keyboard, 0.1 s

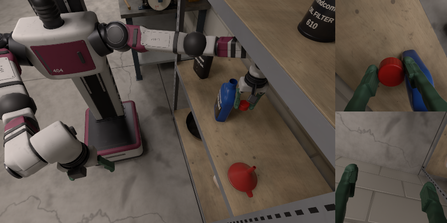R -226 547 158, 0 100 0, 98 0 22, 100. L 298 548 411, 5 100 -7, -99 5 10, 38. Camera 1373, 0 82 57, 100 -1 0

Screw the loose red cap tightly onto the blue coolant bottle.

L> d2 r13 w13 k1 q8 j1 x10
